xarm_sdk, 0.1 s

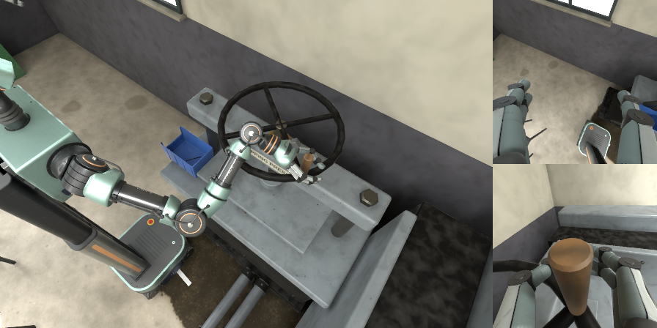R 516 -743 544, 24 -91 -34, -97 -26 -1, 31, tips 0 -25 146, 12 24 147, -12 24 147. L 303 484 742, 56 29 -77, 41 -91 -4, 126, tips 0 75 145, 12 -74 147, -12 -74 147. Camera 65 -825 1247, 41 33 -85, 62 -78 0
right.set_servo_cartesian([515.7, -743.4, 544.2, -178.7, -70.3, -76.4])
right.set_gripper_position(211)
right.move_thumb(0.0, -24.6, 145.6)
right.move_index(11.5, 23.9, 147.0)
right.move_middle(-11.5, 23.9, 147.2)
left.set_servo_cartesian([303.1, 484.3, 742.4, -177.2, -39.2, 22.5])
left.set_gripper_position(850)
left.move_thumb(0.0, 75.1, 145.4)
left.move_index(11.5, -74.1, 146.5)
left.move_middle(-11.5, -74.1, 146.5)

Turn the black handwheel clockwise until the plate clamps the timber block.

right.set_servo_cartesian([515.3, -752.2, 543.0, -178.4, -71.0, -76.7])
right.set_gripper_position(104)
right.move_thumb(0.0, -16.6, 143.6)
right.move_index(11.5, 17.9, 145.0)
right.move_middle(-11.5, 16.9, 145.2)
left.set_servo_cartesian([303.1, 484.2, 742.3, -177.2, -39.2, 22.4])
